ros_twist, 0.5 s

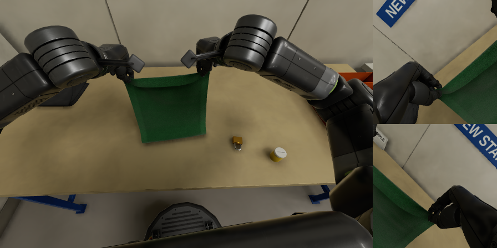R 487 -118 300, 32 2 -95, 93 17 32, 2, tips 15 37 126, 21 54 127, 4 55 127, -13 47 121, -28 48 109. L 486 108 300, 32 -2 -95, -93 17 -32, 0, tips 16 -38 125, 23 -52 126, 3 -50 125, -13 -47 121, -27 -49 110. Base. Head -8 52. Camera 82 -10 586, 58 -9 -81, -14 -99 0

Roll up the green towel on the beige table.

right_twist: {linear: {x: 0.030, y: -0.001, z: -0.017}, angular: {x: 0.00, y: 0.00, z: 0.00}}
right_gripper: {position: 0.000}
right_thumb: {thumb_x: 0.000, thumb_y: 0.000, thumb_z: 0.000}
right_index: {index_x: 0.000, index_y: 0.000, index_z: 0.000}
right_middle: {middle_x: 0.000, middle_y: 0.000, middle_z: 0.000}
right_ring: {ring_x: 0.000, ring_y: 0.000, ring_z: 0.000}
right_little: {little_x: 0.000, little_y: 0.000, little_z: 0.000}
left_twist: {linear: {x: 0.031, y: 0.001, z: -0.017}, angular: {x: 0.00, y: 0.00, z: 0.00}}
left_gripper: {position: 0.000}
left_thumb: {thumb_x: 0.000, thumb_y: 0.000, thumb_z: 0.000}
left_index: {index_x: 0.000, index_y: 0.000, index_z: 0.000}
left_middle: {middle_x: 0.000, middle_y: 0.000, middle_z: 0.000}
left_ring: {ring_x: 0.000, ring_y: 0.000, ring_z: 0.000}
left_little: {little_x: 0.000, little_y: 0.000, little_z: 0.000}
cmd_vel: {linear: {x: 0.000, y: 0.000}, angular: {z: 0.000}}
head: {pan: 0.00, tilt: 0.00}
